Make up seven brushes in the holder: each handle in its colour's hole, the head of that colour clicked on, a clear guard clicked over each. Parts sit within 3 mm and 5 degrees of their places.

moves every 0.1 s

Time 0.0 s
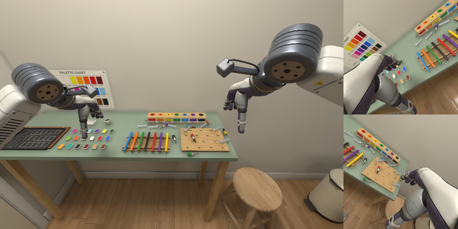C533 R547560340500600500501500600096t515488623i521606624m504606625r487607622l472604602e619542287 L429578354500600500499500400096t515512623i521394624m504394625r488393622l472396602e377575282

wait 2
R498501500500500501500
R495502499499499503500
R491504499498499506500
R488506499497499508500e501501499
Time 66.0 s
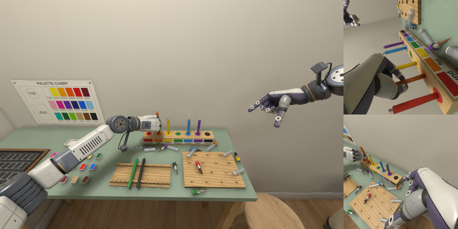C533 R584574361444579475470509595072t515488623i515606624m506544574r490540566l479539560e631556272 L482611396521549584402504522000t516463625i516442626m507455563r490457556l478458551e401594297

hold
hold
hold
L500506500
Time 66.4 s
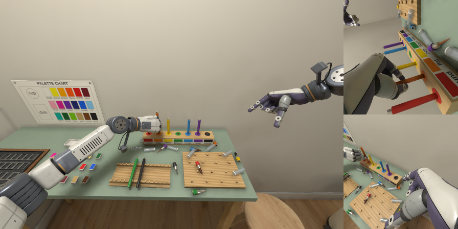C533 R584574361444579475470509595072t515488623i515606624m506544574r490540566l479539560e631556272 L482612396521549585402503522000t516463625i516442626m507455563r490457556l478458551e402594297

L500513500
L500518500
L500519500
L500518499
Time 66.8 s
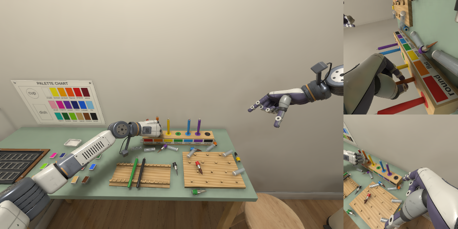C533 R584574361444579475470509595072t515488623i515606624m506544574r490540566l479539560e632556272 L482619396521549584402504522000t516463625i516442626m507455563r490457556l478458551e403597296

L500513500t501491497i501509497
L500507500t500497499i500503499
Lt500501500i500499500
Lt501503500i500497500
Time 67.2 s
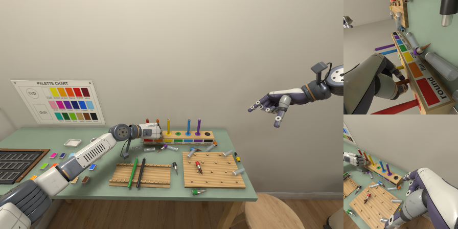C533 R584574361444579475470509595072t515488623i515606624m506544574r490540566l479539560e632556272 L482622396521549585402504522002t515465625i516441626m507455563r490457556l478458551e403599295

L500501500t501505500i500495500
Lt500509500i499492500m500501505r500502504l500501504
Lt499506500i499495500m500501504r500501504l500501503
Lm499501507r500502507l501502506
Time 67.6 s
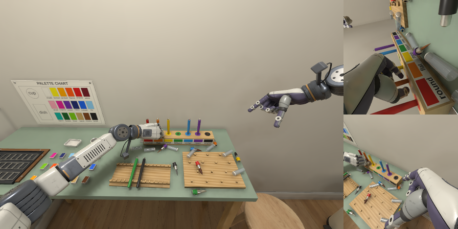C533 R584574361444579475470509595072t515488623i515606624m506544574r490540566l479539560e632556272 L482622396521549584402504522012t515472625i515434626m507456566r490459559l478459554e404599295

Lm499500504l500500503
Lm500499504r500500503l500500503
L500499499t500499500i500502500m500500502r500500502
L498496494497500500500m500500502r500500502e493493500
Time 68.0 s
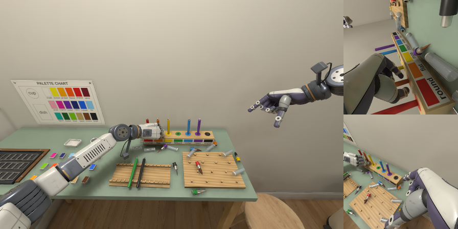C533 R584574361444579475470509595072t515488623i515606624m506544574r490540566l479539560e632556272 L482622396521550584402504522012t515472625i515434626m506456571r490459564l478460558e403599295

L496492487493500500500m500500502l501500501e487488499
L493489482488500501500m500500502r500500502
L492490479483500501500m500500502r500500501
L490490478480500501500l500501501
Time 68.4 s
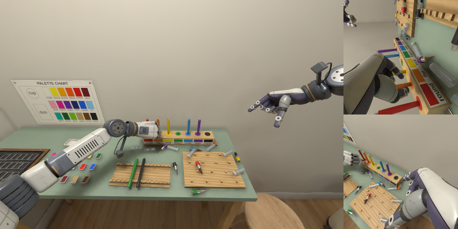C533 R584574361444579475470509595072t515488623i515606624m506544574r490540566l479539560e632556272 L479618388520565573402507521011t515472625i515435626m506456574r490460566l479460559e398593295

L490492478479500502500
L489492478480500502500
L489493478480500502500
L489494478480500501500
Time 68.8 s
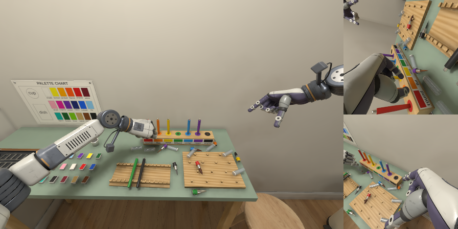C533 R584574361444579475470509595072t515488623i515606624m506544574r490540566l479539560e632556272 L474616378518584552402510518011t515472625i515435626m506456574r490460566l478461559e394587296

L489496478480500501500
L488497479480500502500l501500500
L488498479480500502500e497489502
L488498479480500502500e498489503
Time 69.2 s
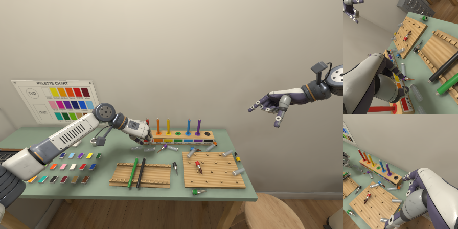C533 R584574361444579475470509595072t515488623i515606624m506544574r490540566l479539560e631556272 L469615368516595527402513515011t515472625i515435626m506456574r490460566l479461559e393583296

L488499479480500502500
L488500479480500502500
L488502479479500501500
L488503479479500501500
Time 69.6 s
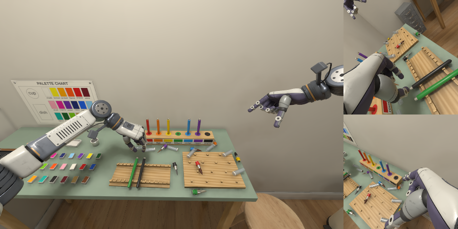C533 R584574361444579475470509595072t515488623i515606624m506544574r490540566l479539560e631556272 L464616358514599498402514511011t515472625i515435626m506456574r490460566l479461559e392581296

L488505479480500502500
L488506479480500502500
L489508480480500502500
L490512482480500502500
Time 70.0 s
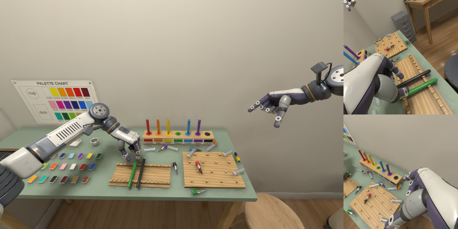C533 R584574361444579475470509595072t515488623i515606624m506544574r490540566l479539560e632556272 L460618348512595471401514507011t515472625i515435626m506456574r490460566l479461559e393582296

L491515483480500502500e504503502
L494517488483500501500
L498515494487500501500
L500510497493500501500
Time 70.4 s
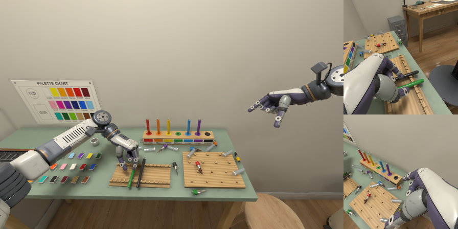C533 R584574361444579475470509595072t515488623i515606624m506544574r490540566l479539560e632556272 L458624343510586450401514503011t515472625i515435626m506456574r490460566l479461559e395584297

L500504499
L500500500500500500500
hold
hold
L501506501
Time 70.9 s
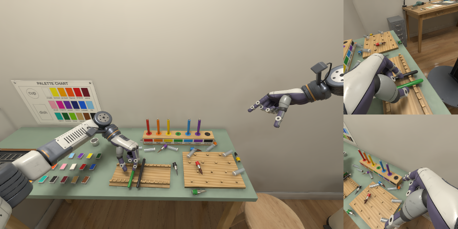C533 R584574361444579475470509595072t515488623i515606624m506544574r490540566l479539560e632556272 L457624343510586450401514503011t515472625i515435626m506456574r490460566l479461559e396585298

L501511501
L502514500
L502514500
L501512500
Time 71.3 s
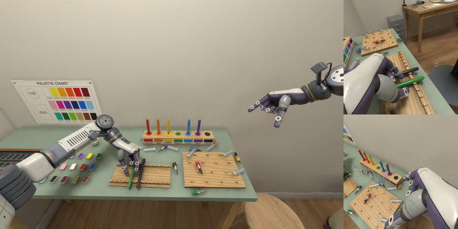C533 R584574361444579475470509595072t515488623i515606624m506544574r490540566l479539560e632556272 L458630343510586450401514503011t515472625i515435626m506456574r490460566l479461559e397587298

L500509500t500494500i501507500
L501505500
L501503500t500494500i501507500
Lt500495500i500502499
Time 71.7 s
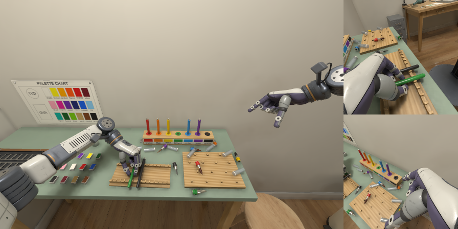C533 R584574361444579475470509595072t515488623i515606624m506544574r490540566l479539560e631556272 L459632343510586450401514503003t515466625i516440627m506456574r490460566l479461559e398588298

Lt500495500
Lt500495500
L500499501t500497498i501508498
L503493502502500500500t501493497i502513497m500500498r500500498l500500498
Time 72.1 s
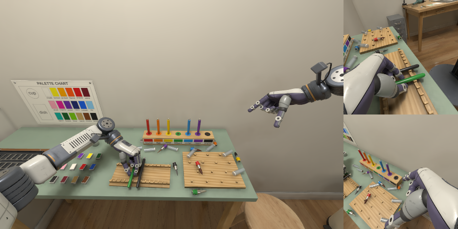C533 R584574361444579475470509595072t515488623i515606624m506544574r490540566l479539560e632556272 L458632343510586450401514503000t515463625i516440626m506456574r490460566l479461559e398588298

L506486504506500500500t501490496i502516495m500500497r500500497
L512480509511499500500t501488496i502513496m500500497r500500497l501500497
L517478513516499501500t502487495i502511496m500500497r500500497
L522478516519499501500t502487496m500500497r500500497l501499498
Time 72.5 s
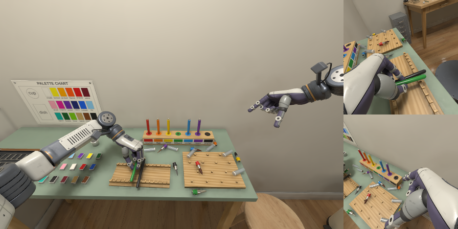C533 R584574361444579475470509595072t515488623i515606624m506544574r490540566l479539560e632556272 L463626347510592462401513505000t515464624i516443626m506456571r490460563l479461556e397585298

L524481517520498501500m500500497r500500497l500500498e498488503
L524484517520498500500
L524485518520498500500m500500497r500499497l500500498
L524487519520498501500
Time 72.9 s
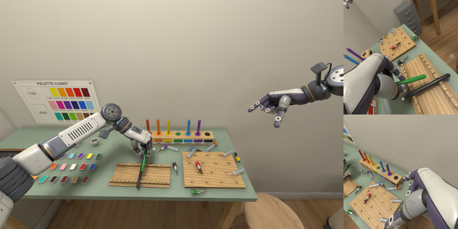C533 R584574361444579475470509595072t515488623i515606624m506544574r490540566l479539560e632556272 L473619355509599490401510505000t515464624i516443626m507456567r490460560l479461554e397582300

L525487519520498501500
L525489519520498501500m500500497r500499498l500499498
L525490519521499500500
L524490520521499500500
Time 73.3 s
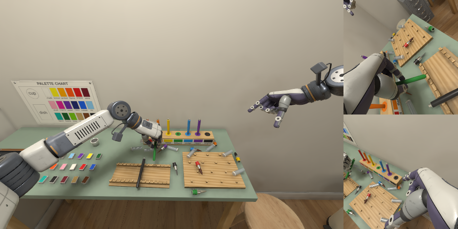C533 R584574361444579475470509595072t515488623i515606624m506544574r490540566l479539560e631556272 L483614365508598519400507505000t515464624i516443626m507456564r490458557l478459552e400580302

L524491520520498501500m500499499r500499499l500499499
L525492521520498501500e510496507
L525494521520498501500
L524494522521499500500
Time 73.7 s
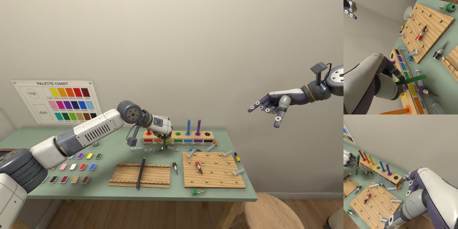C533 R584574361444579475470509595072t515488623i515606624m506544574r490540566l479539560e632556272 L493610374505588547400504504000t515464624i516443626m507455563r490458556l478459551e404579305

L523495522520499500500
L523496523521498501500
L523498524521498501500
L522500525520498501500
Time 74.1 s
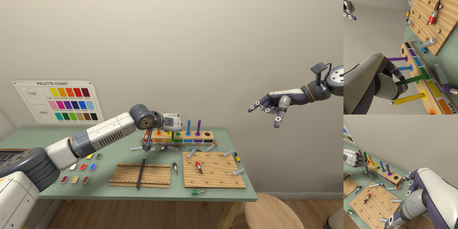C533 R584574361444579475470509595072t515488623i515606624m506544574r490540566l479539560e632556272 L502608384504574568400502503000t515464624i516443626m507455563r490458556l478459551e411581308

L519503526520498501500
L513505522517499501500
L507506516514499500500
L502504509508499500500
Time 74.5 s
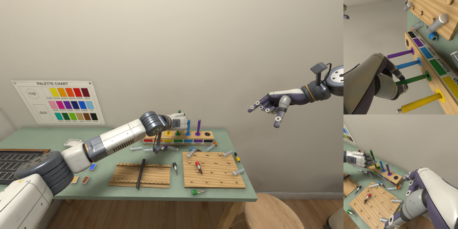C533 R584574361444579475470509595072t515488623i515606624m506544574r490540566l479539560e631556272 L508609395501553585400500501000t515464624i516443626m507455563r490458556l478459551e417587308

hold
hold
hold
L499503501501500497500
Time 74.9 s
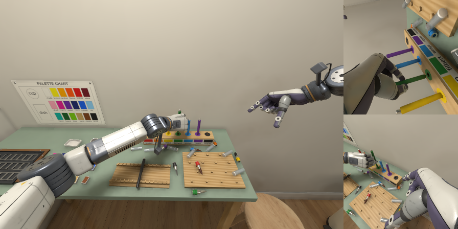C533 R584574361444579475470509595072t515488623i515606624m506544574r490540566l479539560e631556272 L509609395501550587400500501000t515464624i516443626m507455563r490458556l478459551e418588308

L498506502502500495500
L498507502
L499505501
L500505500500500499500
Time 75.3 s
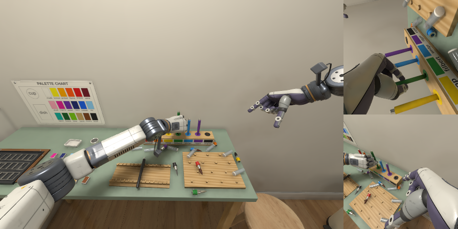C533 R584574361444579475470509595072t515488623i515606624m506544574r490540566l479539560e632556272 L508611396503549587400504501000t515464624i516443626m507455563r490458556l478459551e417591307

L500505500
L500503500500500500500
hold
hold
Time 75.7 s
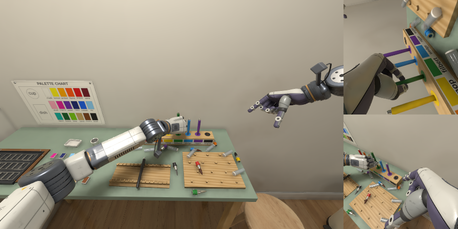C533 R584574361444579475470509595072t515488623i515606624m506544574r490540566l479539560e632556272 L508613396503549587400505501000t515464624i516443626m507455563r490458556l478459551e417591306

hold
L500506500
L500512500
L501518499
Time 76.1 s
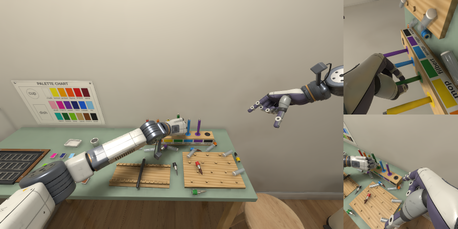C533 R584574361444579475470509595072t515488623i515606624m506544574r490540566l479539560e632556272 L508616396503549587400505501000t515464624i516443626m507455563r490458556l478459551e418593306

L501519500
L501518500
L500514500t502490497i501508497
L500508499t500497499i500503499
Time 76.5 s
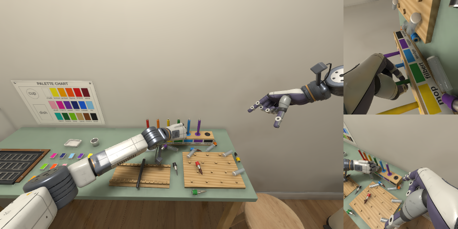C533 R584574361444579475470509595072t515488623i515606624m506544574r490540566l479539560e632556272 L509622396503549587400505501000t515464624i516443626m507455563r490458556l478459551e419596305

Lt500501500i500499500
Lt500503500i500497500
Lt501505500i500495500
Lt501508500i499492500m500502503r500500503l500501504
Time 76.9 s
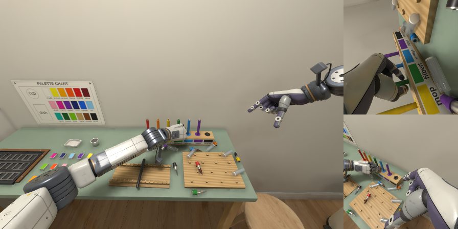C533 R584574361444579475470509595072t515488623i515606624m506544574r490540566l479539560e632556272 L509623396503549587400505501007t515469624i516439626m507455563r490458556l478459551e419597304

Lt500505500i499494500m500501503r500501504l500501503
Lm500501507r500500505l501502505
Lm500500505r500501504l500500503
Lr499500503l500500503
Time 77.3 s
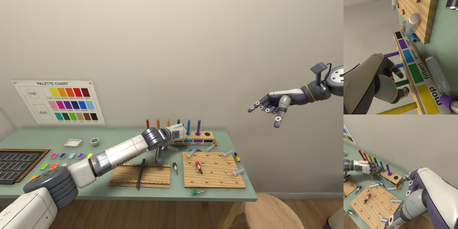C533 R584574361444579475470509595072t515488623i515606624m506544574r490540566l479539560e632556272 L509623396503549587400505501013t515473624i515433626m507457570r490459562l478460556e419597304

L500499499t500499500i500502500m500500502l500500502
L498496494497500500500m499500502r500500502
L496493487493500500500m499500502l501500501
L493489482487501501500m500500502l501500501
